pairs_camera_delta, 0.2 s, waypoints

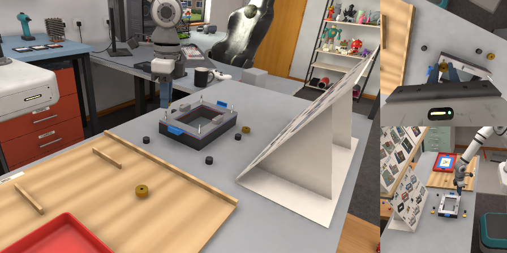R -65 -67 692, -6 88 48, 18 -46 87, 22. Base. Camera 369, 6 -88 -47

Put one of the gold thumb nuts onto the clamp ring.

position x=+0 y=+5 z=+2 grip=-9 | base forward=+0 left=+0 turn_left=+0.0
